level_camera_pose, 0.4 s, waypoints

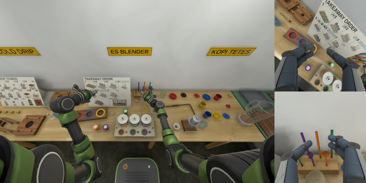R 88 721 615, -6 10 99, 100 2 6, 42, tips 0 -30 146, 12 29 147, -12 29 147. L -323 565 400, -19 81 55, 79 -20 57, 33, tips 0 26 145, 12 -25 146, -12 -25 146. Base. Head 0 52. Camera 896, 0 78 62, 100 0 0
R522680404494510599600502506042t500500500i500500500m500500500 L419641350481581555579480557033t500500500i500500500m500500500 B500500500 E500500

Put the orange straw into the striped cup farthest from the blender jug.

R519682406491507599600500509041 L408633353475573564577475559033i500501500
